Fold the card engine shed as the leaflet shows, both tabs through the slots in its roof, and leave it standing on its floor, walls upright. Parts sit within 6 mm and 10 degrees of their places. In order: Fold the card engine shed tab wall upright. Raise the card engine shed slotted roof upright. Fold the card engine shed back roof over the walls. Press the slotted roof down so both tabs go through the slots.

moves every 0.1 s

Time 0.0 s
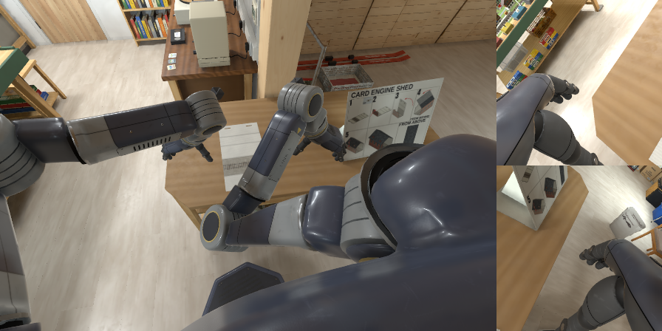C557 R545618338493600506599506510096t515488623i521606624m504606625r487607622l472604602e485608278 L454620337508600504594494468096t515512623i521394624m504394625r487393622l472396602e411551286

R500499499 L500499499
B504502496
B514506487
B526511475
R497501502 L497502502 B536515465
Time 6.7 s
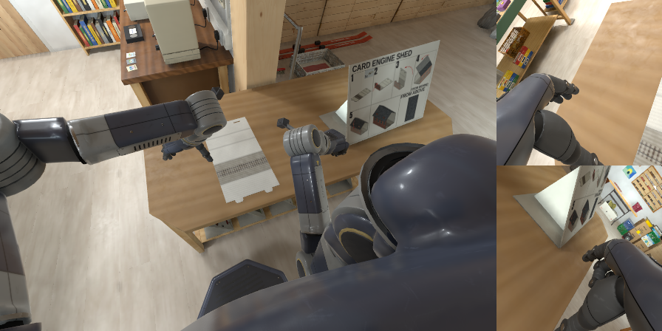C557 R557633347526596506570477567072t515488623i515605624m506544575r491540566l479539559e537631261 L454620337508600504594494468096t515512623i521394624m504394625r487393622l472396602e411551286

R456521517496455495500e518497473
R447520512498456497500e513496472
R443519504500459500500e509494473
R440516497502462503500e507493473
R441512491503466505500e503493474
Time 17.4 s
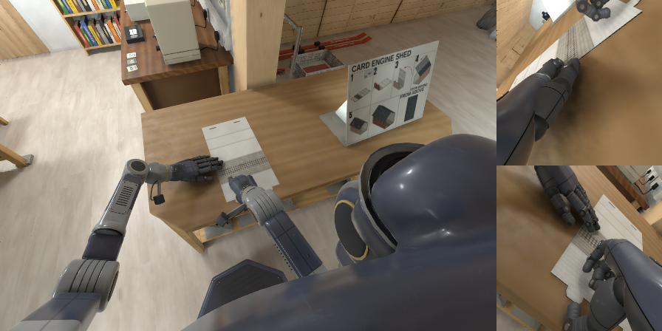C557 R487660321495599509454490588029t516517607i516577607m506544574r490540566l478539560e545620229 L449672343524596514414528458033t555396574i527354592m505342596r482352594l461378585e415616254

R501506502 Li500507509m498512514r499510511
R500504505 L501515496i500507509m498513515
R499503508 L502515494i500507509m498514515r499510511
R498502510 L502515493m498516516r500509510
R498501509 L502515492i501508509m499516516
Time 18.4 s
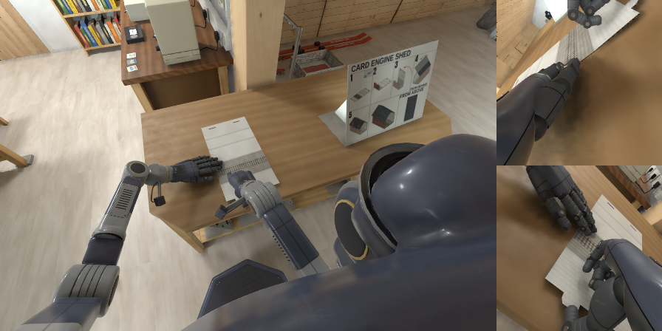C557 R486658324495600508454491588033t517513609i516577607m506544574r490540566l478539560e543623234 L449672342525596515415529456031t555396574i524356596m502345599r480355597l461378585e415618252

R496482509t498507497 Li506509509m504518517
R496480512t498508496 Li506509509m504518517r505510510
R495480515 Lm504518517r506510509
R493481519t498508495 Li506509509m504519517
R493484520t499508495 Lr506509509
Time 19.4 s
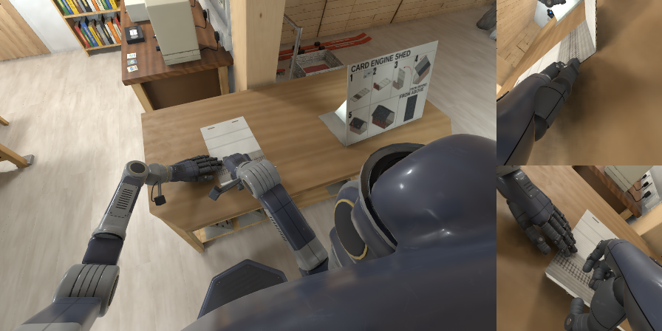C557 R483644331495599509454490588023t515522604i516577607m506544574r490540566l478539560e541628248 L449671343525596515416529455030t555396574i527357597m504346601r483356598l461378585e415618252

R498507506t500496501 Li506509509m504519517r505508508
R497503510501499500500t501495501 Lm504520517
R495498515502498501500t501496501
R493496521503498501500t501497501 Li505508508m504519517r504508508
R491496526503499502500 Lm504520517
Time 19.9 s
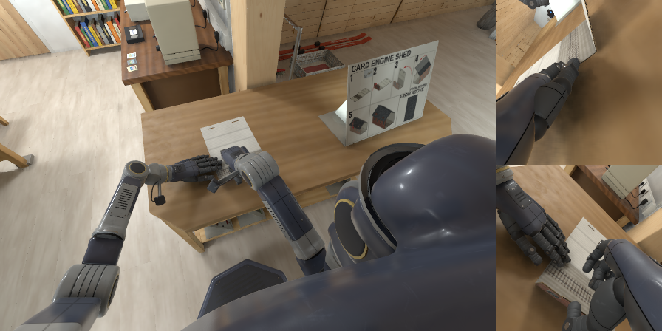C557 R481640337493599512452486587028t516517606i516577607m506544574r490540566l478539560e541630254 L449671343525596515416529455030t555396574i527357597m505346601r483356598l461378585e415618252

R490499528503500502500t500498500
R490503528503500502500 Lm504520518
R490508528503500502500t500497500 Lr503507507
R490512527503500502500
R491515524 Li504508508m503521518
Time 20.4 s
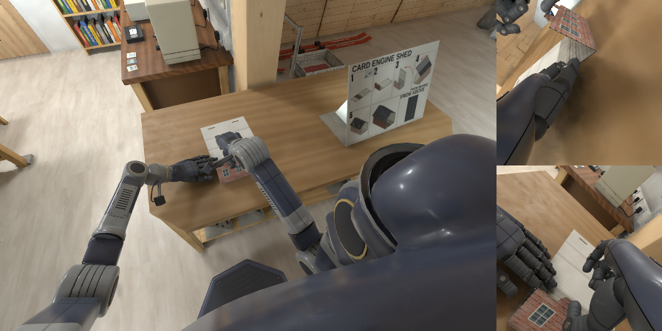C557 R476642351491598516453482586029t516516607i516577607m506544574r490540566l478539560e539631267 L449671342525596515416529455031t555396574i528356597m505345601r484355598l461378585e416618251

R492516521502500501500t500496500
R493515519 Lm503522519r502508508
R494516516t499499500 Li503508508
R495516512 Lm502522519
R497515509 Lr501507507
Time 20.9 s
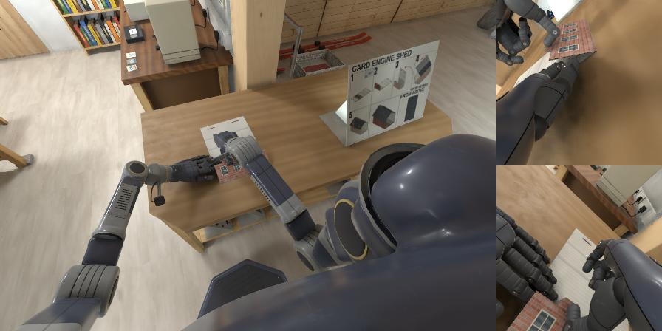C557 R472651360490598517453480586031t516515607i516577607m506544574r490540566l478539560e539631273 L449671342525596515416530455030t555396574i528357597m505346601r483356598l461378585e416618251

R498512507
R499510505t500500499 Li503508508
R499509504t500502499 Lm503523520
R499510504
Lm503524520
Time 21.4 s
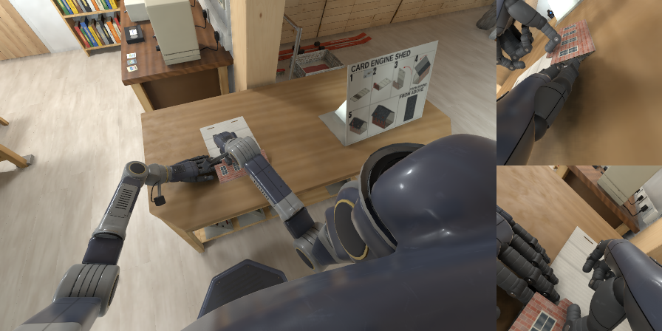C557 R471653362490598518453480586030t516515607i516577607m506544574r490540566l478539560e538630275 L449672343525596515416529455031t555396574i526356597m504345600r482355597l461378585e415618252

R500507503t500502499 Li505508508
R501501500 Lm503525521
R502495497t501502499 Li506509508
R504488492 Li505508507m504525521
R506482486 Li504509508m504525521
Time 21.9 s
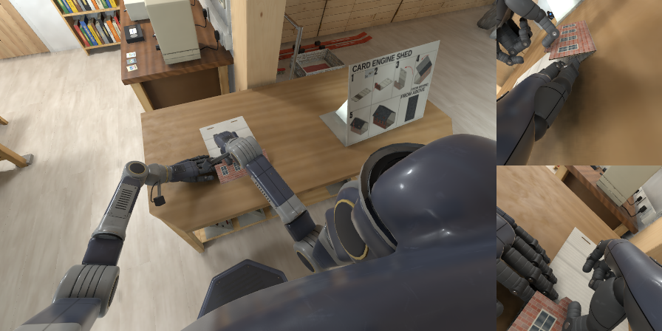C557 R473649358490598518453480586028t516518606i516577607m506544574r490540566l478539560e539630272 L449671342526595515416530456030t555396574i528357596m504346601r483355598l461378585e416618251

R508481481
R509484478 Li503509509m503526521
R510487476498500499500 Li503509509
R510491475497500498500t500499500
R510494473497500498500
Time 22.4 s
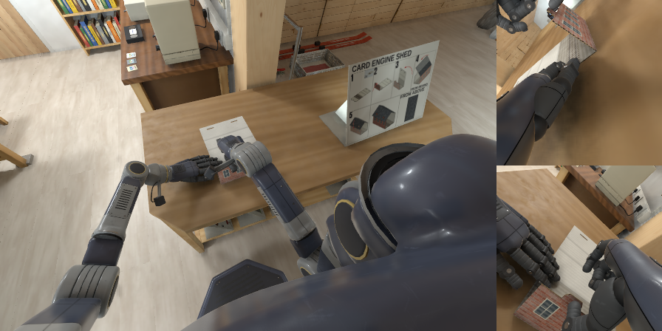C557 R478642346491598516453482586028t516517606i516577607m506544574r490540566l478539560e540631263 L449671342526595515416530455030t555396574i527357597m504346601r483356598l461378585e416618251

R509492476 L501515492m503526521r501506507
R504482490503500502500 L500502495493502509500
R498476507507500504500 L499490497i503508508r501505506
R492481525 L499483498i502505505m503523518r501503503
R487490538 L499480499497501505500i499498499r500499498e491493503
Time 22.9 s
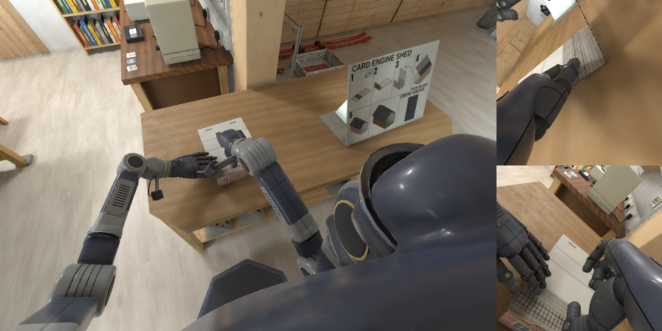C557 R477633349488597521454476585028t516517606i516577607m506544574r490540566l478539560e540631264 L449664341521597511414524455017t555396574i530365605m507363617r484361604l461378585e414617251

R485498545498500499500e495496559 L499482499i497493493m501512507r499495494
R485504547496500498500 L500486499i497493493m499501501r499494494
R485508549494500496500 L501491499i498495495m498483488
R483511549491500496500 L501496497m497478483r500499498
R484514550490500495500 L500500492m498483485r500499498
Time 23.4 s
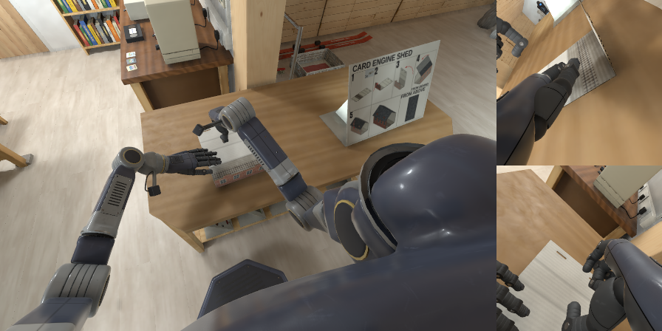C557 R469637375495600508452490587028t516517606i516577607m506544574r490540566l478539560e535624296 L449659340519598510413521455027t556396574i527356597m505353608r483356598l461378585e412616250

R484517548490500495500 L501503487i500499499r500500499
R484518544491500495500 L502505481i500500499m500496496
R486519538492500495500 L502507478
R489520531494500497500 L502506479
R491521523497500499500 L502504483
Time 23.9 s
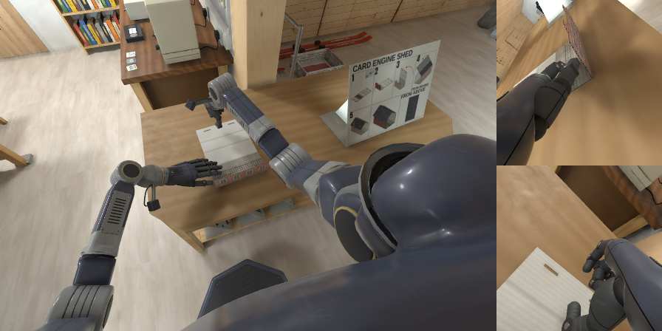C557 R462647396504600492452509588028t516517606i516577607m506544574r490540566l478539560e524608318 L450662330519598510413521455030t555396574i527357596m505347602r483355597l461378585e414621241

R493522516499500499500 L501502491
R495523511
R496523508
R498519505
R499509502
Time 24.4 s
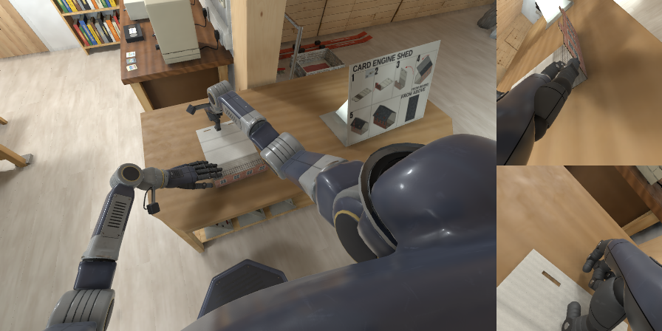C557 R460658402505600491452510587028t516517606i516577607m506544574r490540566l478539560e518602321 L450663329519598510413521455030t555396574i527356596m505347602r483355597l461378585e415622239

R500502499
hold
hold
R501500499
hold
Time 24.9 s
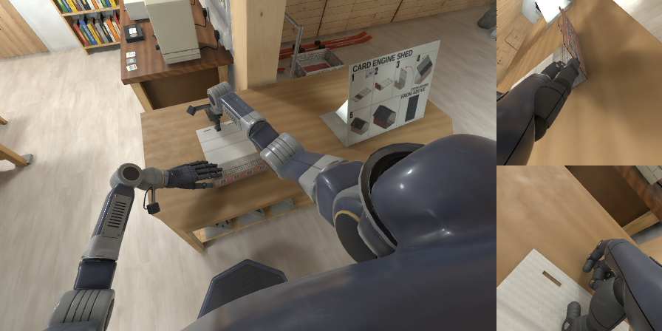C557 R459658402504600492452509587028t516517606i516577607m506544574r490540566l478539560e518602321 L450663329519598509413521455030t555396574i527356596m505347602r483355597l461378585e415622239

R499501497 L498506495
R496503495 L496516489500499501500
R493505493 L496520490
R492506491501499500500 L498519495
R493506492 L499517499m500499498
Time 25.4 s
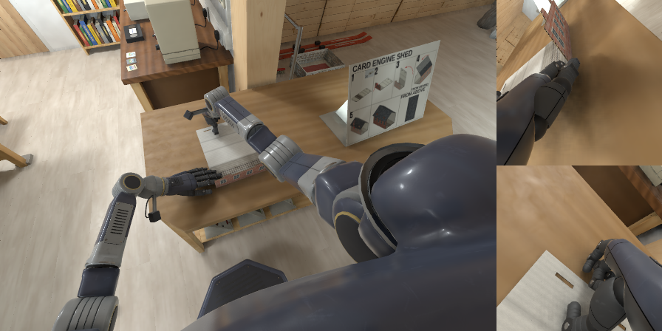C557 R456661399504600493452509587028t516517606i516577607m506544574r490540566l478539560e517603321 L448670327519598511414522454033t555396574i527355594m505343597r483353595l461378585e417624236

R495504493 L500517499
R498503493 L501515499i500501502m499503504r499501502
R502502492 Li499505506m499507509r499504506
R504502492i500501501 L502510499i499506509m498509511r499506508
R505501493 Li499507509r499505507
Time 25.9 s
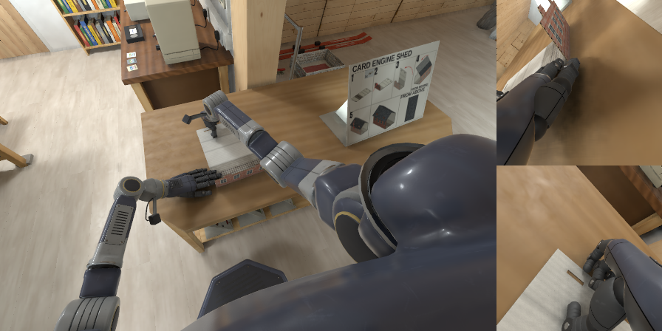C557 R456661396504600494452508587029t516517606i516578607m506544574r490540566l478539560e518606319 L448672328522597514415526455035t555396574i527352591m505341594r483351592l461377585e418624236

R505499494 Li499507509m498510512r499506507
R504498495 Lm498511513r499506507
R503496496499499500500i500496500 Li499507509m498512514r498506507
R502493497i500494499 Li499508510m498513515r498508509
R503491496i501492499 Lm498513515r499509510
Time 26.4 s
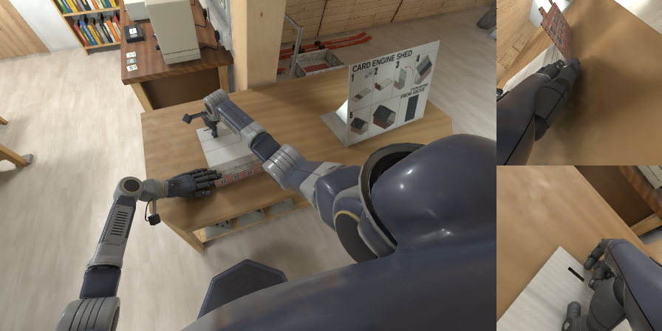C557 R456658395504600493451508587031t516517606i515583609m506544574r490540566l478539560e520608317 L448672327523596514415527456034t555396574i527353593m505342596r482352594l461377585e418624236

R503488495i501491498 Li499508510m498514515r499509510
R504487494i502490498 Li500508509m498513514r499509510
R504487492i502488497 Lm498514514r499510510
R505488489i502487497 Li499509509m498514514
R506489486i502486496e508505497 Lm498514514r499509510
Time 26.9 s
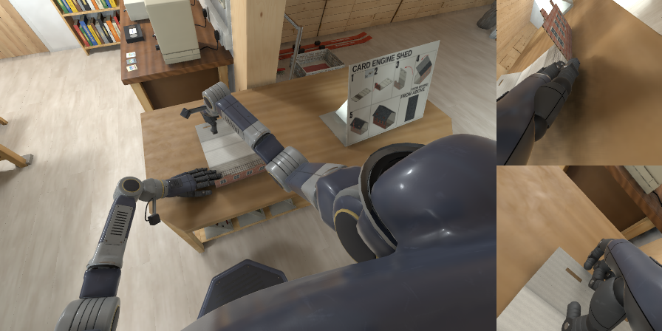C557 R458650392503600494451507587030t516517606i516580608m506544574r490540566l478539560e522609316 L449671328524596514415528456031t555396574i527355595m505344599r482355596l461377585e418624236

R506493488i502486496 Li499510509r499509510
R504498494 Li499510510m498513514
R500500501i501493499 Lm498514514r499509509
R497500508i500496501 Li500510510m498514515
R499505517i500499502 Lm498515515
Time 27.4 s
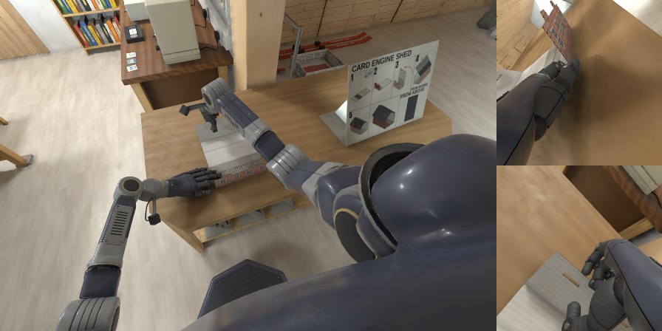C557 R457648393504600493451508587025t516517606i517570605m506544574r490540566l478539560e522608318 L449671328524596515415528456031t555396574i527356596m504345600r482355598l461377585e418624236

R503514524i499501502 Li500510510m498516516
R510523523498502500500i499503502 Li500511511m498515515
R517529517496503499500i499505501
R515522510496502499500i499505500 Lm498515515
R507509504i500504500
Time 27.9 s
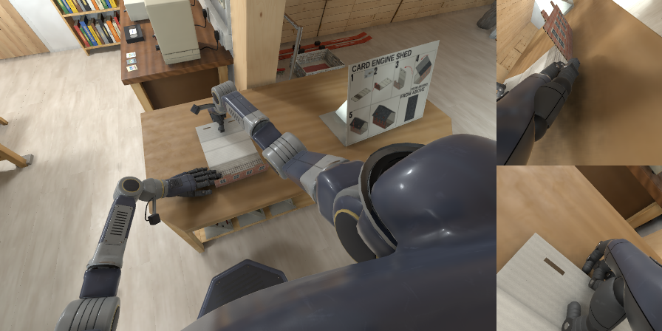C557 R463659401505599487453514587027t516517606i516575607m506544574r490540566l478539560e519602322 L449671328524596515415528456030t555396574i527357597m504345601r482356598l461377585e418624236

Ri500502500 L498514497m498516515
Lm498517515
Lr500508507
R501501496
R504503491501501499500 Lr500507507
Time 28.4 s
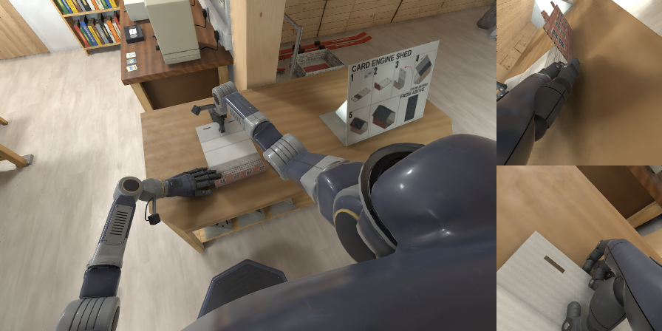C557 R464659400505599487454513588028t516517606i516577607m506544574r490540566l478539560e520603322 L449671328524596515415528456030t555396574i527357597m504346601r482356598l461377585e418624236

R505503490501502499500 Lr500508508
R504502490 Lm498517516
R503491492 Li500510510r500507507
R503477493
R504468489502500501500
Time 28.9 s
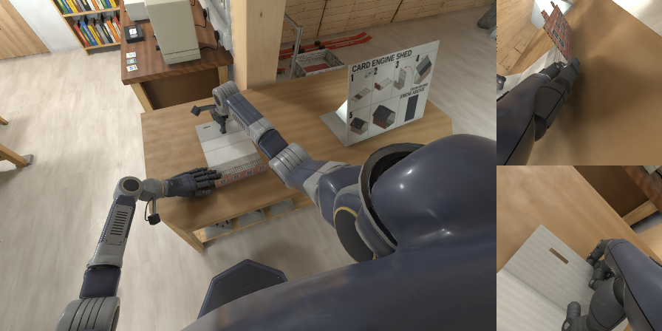C557 R466655396505599488455513588029t516517606i516579608m506544574r490540566l478539560e524608319 L449671328524596515415528456030t555396574i527357597m504346601r482356598l461377585e418624236

R506464484505500502500 Li500509510m498518516
R508466478508499503500
R510469474511499504500i500497499 Lm498518517
R512478469512500505500e521525467
R514487465512500505500 Li500508508m498518517
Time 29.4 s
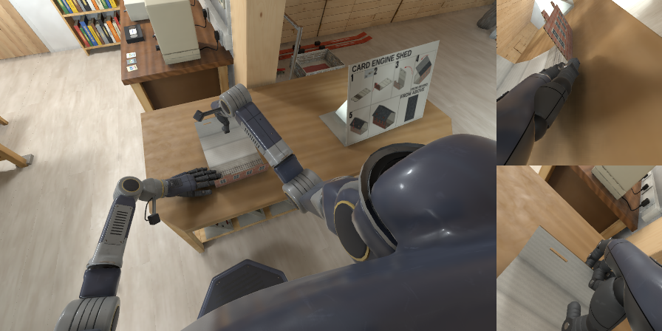C557 R470638384498600506455494589029t516517606i516579608m506543574r490540566l478539560e533619306 L449671328524596515415528456030t555396574i527357597m504346601r482356598l461377585e418624236

R513497466511500505500i500496498 Lm498519517
R511506470511500504500 Lm498518517
R510515474509499503500
R509521476507499503500
R507518481505500502500i500498500 Lm498518516
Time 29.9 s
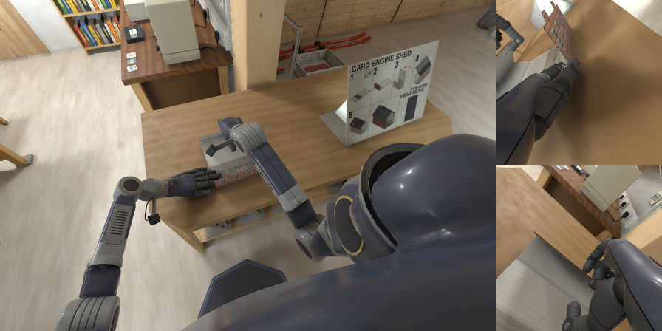C557 R477643368490596525456473586028t516517606i516577606m506544574r490540566l478539560e539630279 L448671328524596515415528456030t555396574i527357597m504346601r482356598l461377585e417624237

R505510488503500501500 Lm498517516
R502504494i500500501 Li500508508m498518516r500506507
Ri500502501 Li500508507m498519516
R499501500500500500500
Lm498520517r500506506
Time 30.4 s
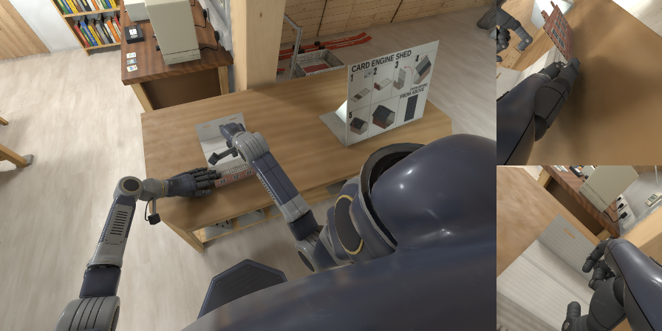C557 R477644366490596527456471585028t516517606i516577608m506544574r490540566l478539560e539631272 L448671328524596515415528456030t555396574i527357597m504346601r482356598l461377585e417624237

R500500500 Li500509508r500505506
Rt500499502i499502503m500500501 Li500508508
Rt501493510i500509512m499501515r500499506l501499502 Lr500505505
Rt501484516i502519517m498519539r499503529l502496516 Lr500506506
Rt499476514i503523512m498543547r496529552l498514541 Lm498520518r500505505
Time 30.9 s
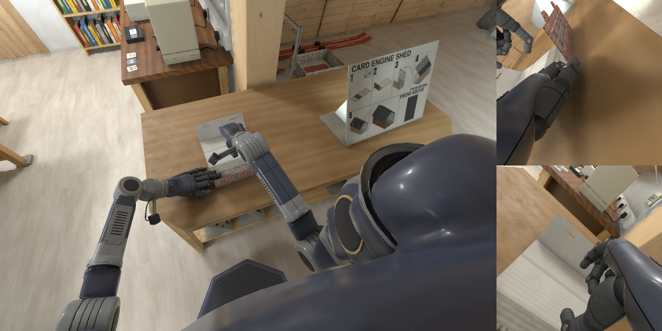C557 R478644366490596527456471585052t518505620i517594624m505552604r490539586l480535571e539631272 L448671328524596515415528456030t555396574i527357597m504346601r482356599l461377585e418624237

Rt498480507i505514505m499553533r497561547l493549544 Li499508508m498520518
Rt500488500m500539511r499558525l492563525 Lr500504504
Rt499495498i502503499m500523500r501538503l494546502
Rt499498499m500512499r501516498l500519494 Li500508508r500504503
Rl500508496 Lr500504503
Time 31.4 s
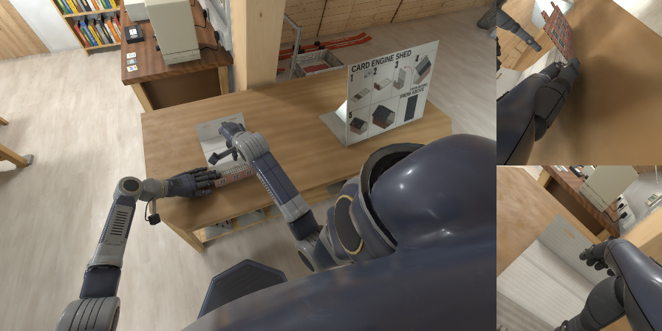C557 R478644366490596527456471585096t515489623i521605624m504605625r488606622l473597606e539631272 L448671328524596515415528456029t555396574i527357597m504346602r482356599l461377585e418624237

R498497503498501499500t499505501i500496501m500498500r500496499l500503499 Lr500504502
R494490510493502498500t500511503i500492502m500495500 Lr500503502
R491483516489504497500t500505501i500494501m500495500r500496500 Li500507508r500503501
R489479520486505495500t500506501i500497501m500499500r500499500 Li500509509m498521518
R487479522484505494500t500498499i500501499m500498500 Li500508509r500503501
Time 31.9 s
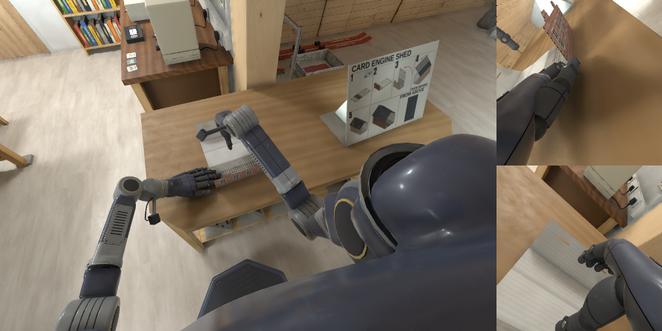C557 R474637373497599510460489591088t515497625i521599626m504601625r488600622l472600605e536626292 L448671328524596515415528456030t555396574i527357597m504346601r482356597l461377585e418624237

R486483524484504494500i500501500 Lr500501500
R485488525485502495500 Lm498522519r500500499
R484494528487501495500t500499500 Lr500499499
R484499529488500495500 Li499509509r500503504
R485501526489500496500 Lm498523520r500500502
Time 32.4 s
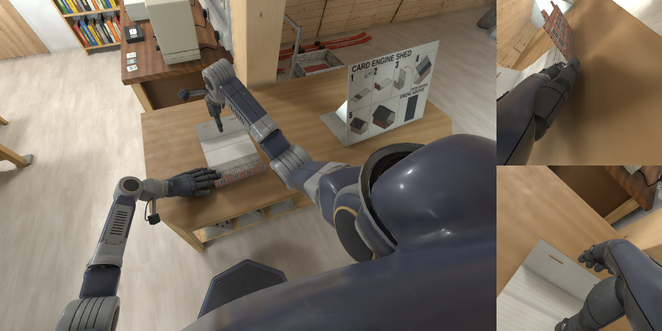C557 R466633386507598483464519591090t515494624i521600626m504599625r488600622l472600605e524608318 L448671328524596514415528456030t555396574i527356597m504346601r482356596l461377585e418624237

R488504521490500496500 Lr500500502
R493511514492500497500 Li499508508r500500502
R497519508493500497500 Lm498524520r500500501
R499525505494500497500 Lr500501502
R499526503495501498500 Lr500501501
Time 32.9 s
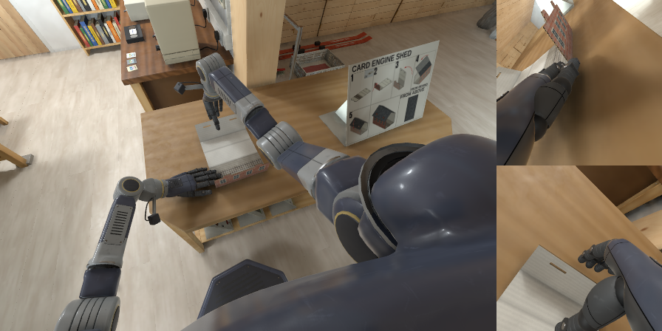C557 R463641391513594468465535587090t515495624i521600626m504599625r488600622l472600605e515596326 L449671328524596514415528456030t555396574i527356597m504346601r482354597l461377585e418624236

R500525500497500499500 Lm498525520r501500500
R502522498498500499500 Lr500502502
R502518496 Lr500502502
R502511494498500499500 Lm497525520r500501500
R503504492496500499500
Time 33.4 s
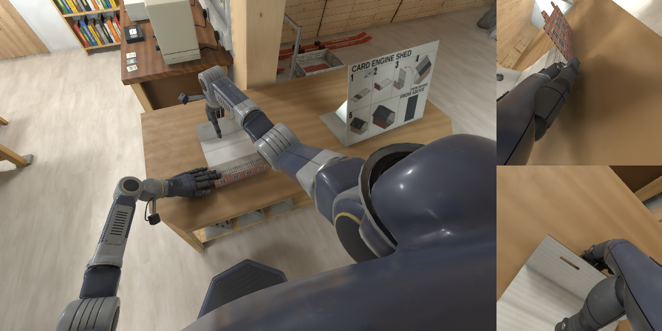C557 R464651389515592463466540585090t515495624i521600626m504599625r488600622l472600605e514597325 L449671328524596515415528456030t555396574i527357597m504346601r482356598l461377585e418624236

R503498491495500498500 Li500508508m498525520
R504496490495500498500 Lr500500499
R504495490495500498500 Lm498525521
R505496489494500498500 Li500507507r501500498
R504496489495500498500 Lr501500498
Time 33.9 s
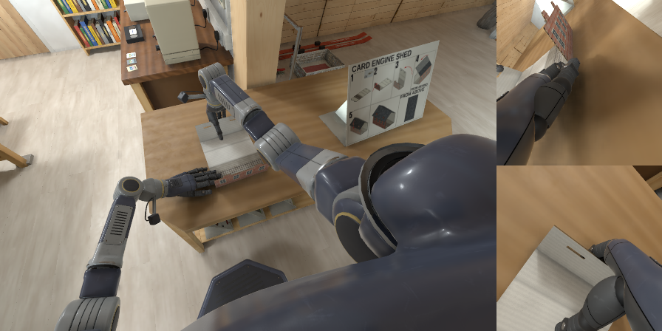C557 R466648383518587454468549581090t515495624i521600626m504599625r488600622l472600605e514596325 L449671328524596515415528456030t555396574i527357597m504346601r482355598l461377585e418624236

R504497491496500498500 Lr500499497
R503498493497500499500 Lr500499496
Lr500498496
Lr500497494
Lr500500499
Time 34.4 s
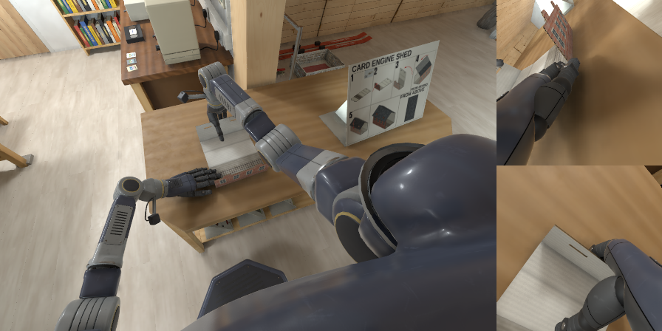C557 R467647381519585452468552579090t515495624i521600626m504599625r488600622l472600605e515597325 L449671328524596515415528456030t555396574i527357597m504346601r482353593l461377585e418624236

Lm498527522r500502503
R500499499
R501495498501500500500 Lr500502504
R502490496502500501500 Lr500501501
R503485493504500502500e513511497 Lm497528522r500501502
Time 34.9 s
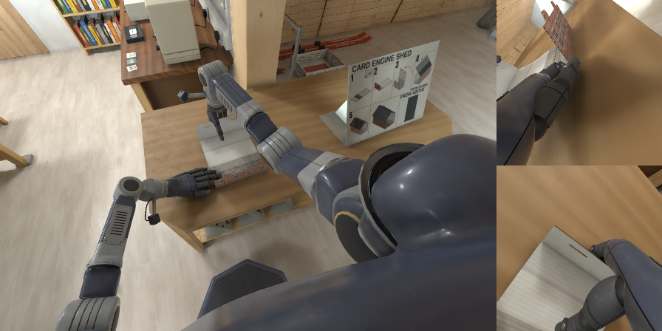C557 R468644379518587454468550581090t515495624i521600626m504600625r488600622l472600605e516599324 L449671328524596514415528456030t555396574i527357597m504346601r483355597l461377585e418624236

R505481489507500502500 Li499507508r500501501
R506479486509500503500
R507480483510500504500i500499500
R508481481512500505500 Lm498528522
R508484479513500505500 Li500508508r500501501
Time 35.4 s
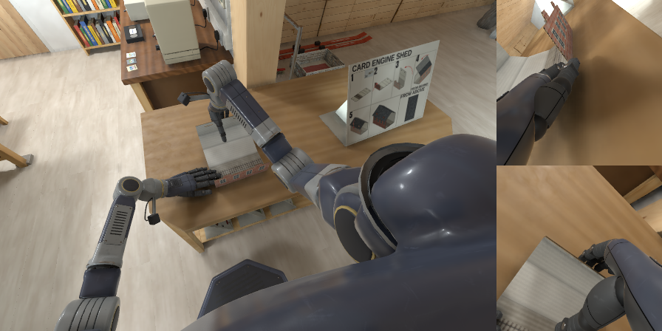C557 R471633371511596473465529589090t515494624i521600625m504600625r488600622l472600605e525610317 L449671328524596515415528456030t555396574i526357597m504346601r482355597l461377585e418624236

R508487479513500505500 Lr500501502
R506491484510500504500i500498500 Li500508507
Rm500498501 Li500506506
R500500499 Li500507506m498528522r500500501
Lr500501501
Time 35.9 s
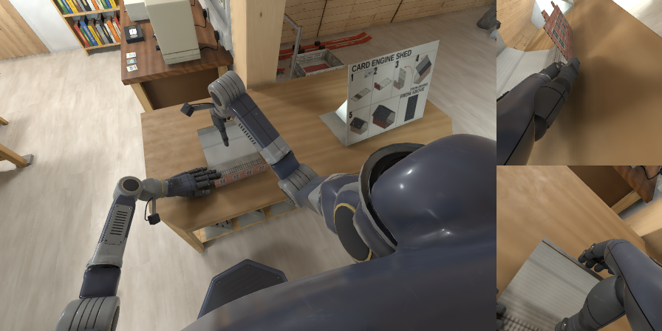C557 R473630367506599484464517592090t515494624i521599625m504599626r488600622l472600605e530617309 L449671328524596515415528456030t555396574i527357597m504346601r482355597l461377585e418624237

Lr500503503
Li500508508r500505505
R502499495502500501500 Lr500500499
R504498488506500503500
R506498483508500504500 Li499507508
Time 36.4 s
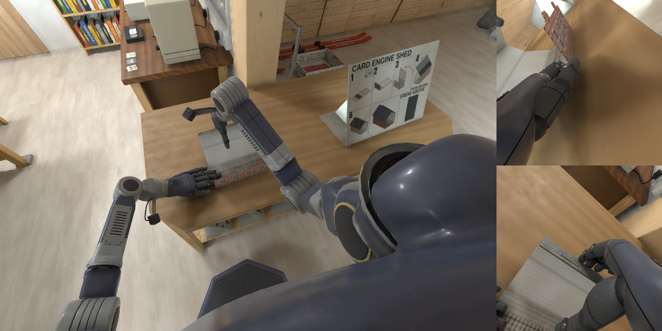C557 R474630364504599489463512592090t515494624i521599625m504600626r488600622l472600605e531619306 L449671328524596515415529456029t555396574i527358597m504347602r482356599l461377585e418624236

R508500480509500503500m500499499 Lr500500498
R508503480510500503500 Li499506507r500500498
R508505480510500504500i501498501m500498500 Li500506506r500500498
R506506483509500504500 Lr500500497
R505506487507500503500 Li500506506
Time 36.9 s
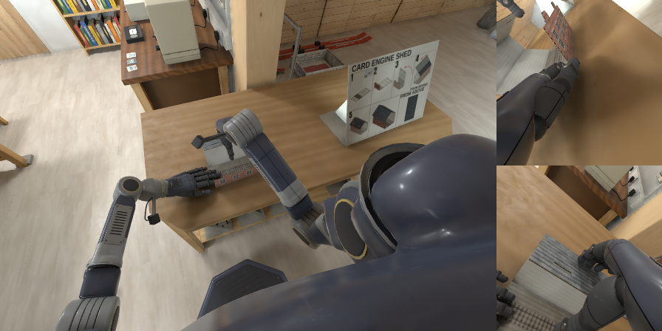C557 R477630355497600508463491593090t515494624i522599626m504600625r488600622l472600605e537628287 L448671328524596515415529456030t555396574i527357597m504346602r482355598l461377585e417624237

R503504492504500501500m500497500 Lr500502499
R501502497 Li500505506r500500499
R500501500500500500500i499499500 Lm498527521r500501502
Lr500500502
Li500505505r500501503
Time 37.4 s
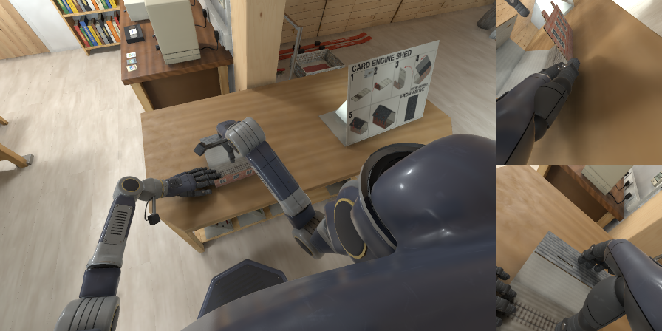C557 R478631353495599512464487592089t515494624i521598626m504598625r488600622l472600605e538629282 L448671328524596515415528456030t555396574i527356597m504346601r482356597l461377585e418624237

R500500501 Lm498528522
R496498510493500497500m500500501 Lr500501502
R492494520487500495500i499500500 Li500506506r500500501
R490494523486500495500i500501500
R491498521488500495500 Lr500499499
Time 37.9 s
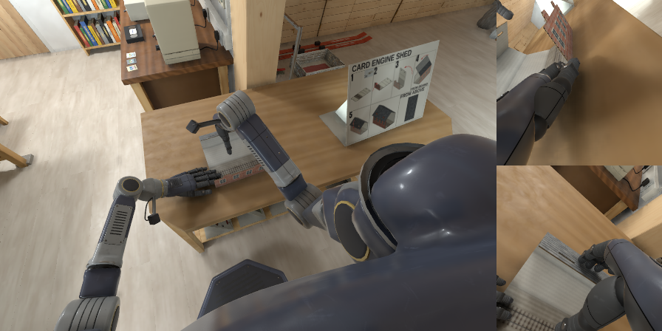C557 R476630359501600497463503593090t515494624i520599626m504599626r488600622l472600605e534624298 L448671328524596515415528456030t555396574i527357597m504346601r482354597l461377585e418624237

R493499518490500496500m500500499
R494499517491500497500 Lr500501500
R493501517491500497500 Lr500499499
R492503518492500496500 Lr500501500
R492505520492500496500e490480523 Lr500500499
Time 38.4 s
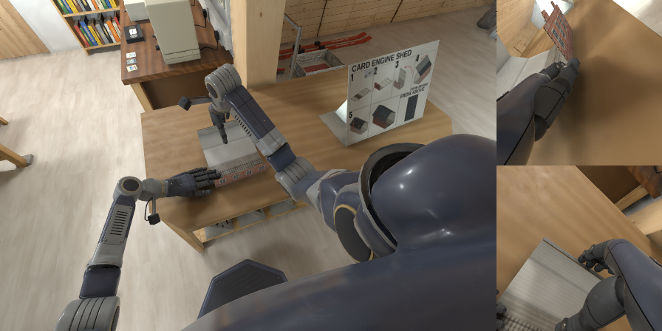C557 R472630368509597479464523590090t515494624i521600626m504599625r488600622l472600605e528614313 L448671328524596515415528456030t555396574i527357597m504346601r482354597l461377585e418624237

R492507522490500496500e489477523 Lm498529522
R492511526489500496500 Lr500501501
R493515531488500495500
R499516530488500496500
R505515527491500497500
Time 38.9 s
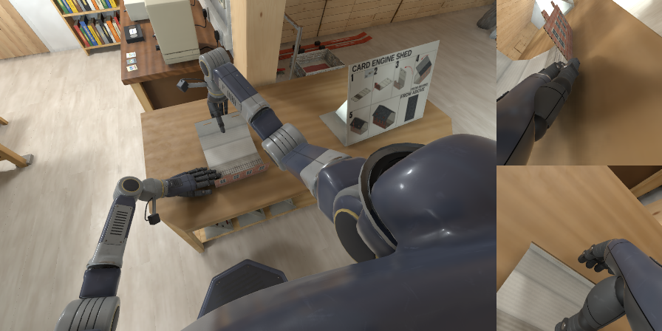C557 R469637384517588456467548582090t515494624i521600626m504599625r488600622l472600605e519598326 L449671328524596515415528456030t555396574i527357597m504346601r482355597l461377585e418624236

R506510518496500498500 Lm498529523
R503504507499500499500
hold
Lr500501502
R501501500
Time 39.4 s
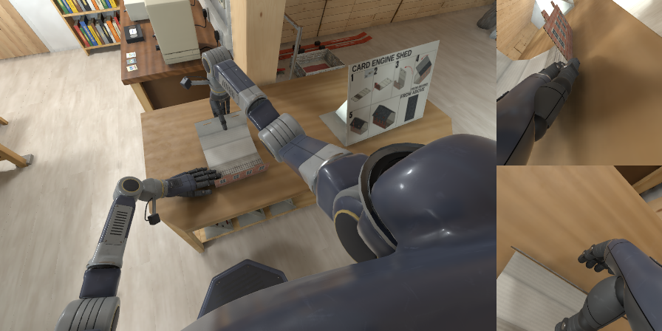C557 R470638387519587454468550580090t515494624i521600626m504599625r488600622l472600605e516592329 L449671328524596515415528456030t555396574i527357597m504346601r482355597l461377585e418624236

R505505496499500500500
R509510491498500499500
R512512488497500499500
R513511487497500499500
R511501485
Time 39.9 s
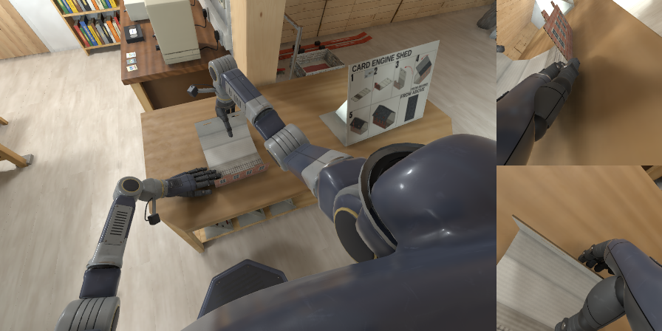C557 R476643381520585450468553578090t515494624i521600626m504599625r488600622l472600605e520598326 L448671328524596515415528456030t555396574i527357597m504346601r482355597l461377585e418624236

R508488484500500500500
R507480482503500501500
R509477477506500502500
R511478471508500503500i500499500
R513481467509500504500 Lr500502501
